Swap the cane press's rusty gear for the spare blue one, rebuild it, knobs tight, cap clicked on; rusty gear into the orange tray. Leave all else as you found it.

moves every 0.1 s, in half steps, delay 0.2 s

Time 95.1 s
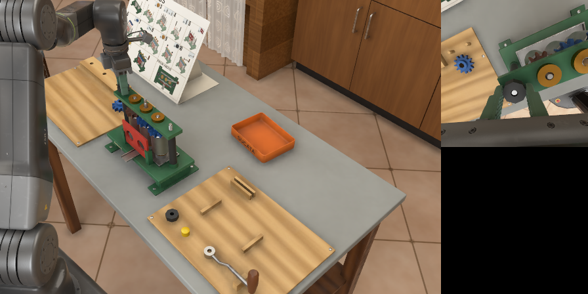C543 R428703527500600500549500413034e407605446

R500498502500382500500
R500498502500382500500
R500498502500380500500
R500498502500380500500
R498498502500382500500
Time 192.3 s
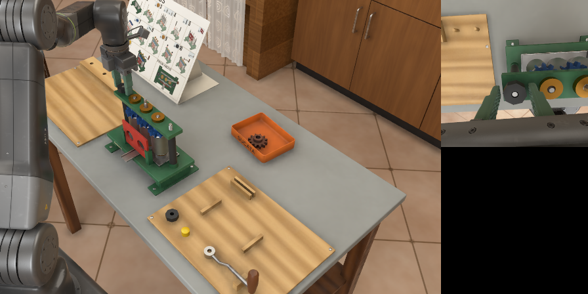C543 R429703527500600500576500435044e407605446

R498498498500382500500
R498498498500384500500
R500498498500384500500
R501498496500384500500
R501498496500384500500
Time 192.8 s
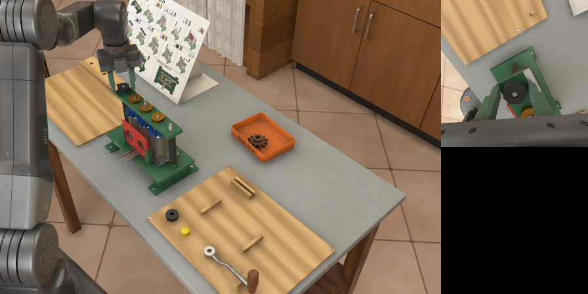C543 R429703527500600500591500541044e407605446

R500498498500384500500
R500498498500384500500
R501498496500382500500
R499498496500382500500
R498498498500384500500
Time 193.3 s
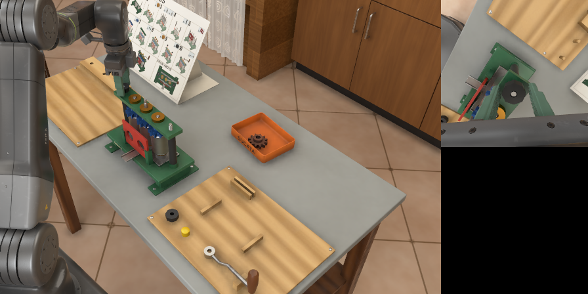C543 R429703527500600500492500600044e407606446

R500498498502384500500
R501498496502384500500
R501498496500392500460
R500498498500432500460
R500498498500476500460
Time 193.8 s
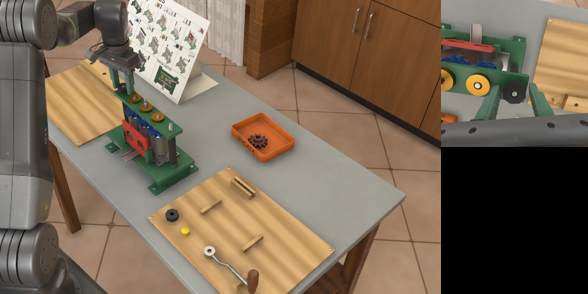C543 R429703527500600500412500547044e407605446

R500498498500498500460
hold
hold
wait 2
R500498498500550500500
R500498498500600500500
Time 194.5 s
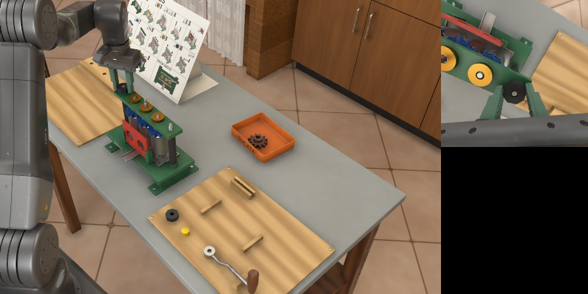C543 R429703527500600500404500529034e407606446

R500498498500616500500
R498498498500618500500
R498498498500618500500
R498498498500618500500
R498498498500618500500
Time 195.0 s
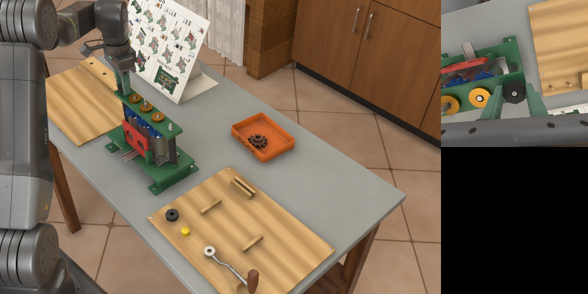C543 R429703527500600500456500590034e407606446

R498498498500618500500
R498498498500618500500
R500498498500618500500
R500498500500618500500
R500498500500618500500
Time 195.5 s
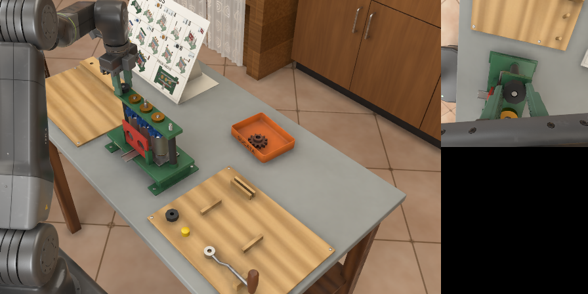C543 R429703527500600500561500579034e407605446

R500498500500618500500
R500498500500618500500
R500498500500618500500
R500498500500620500500
R500498500500620500500
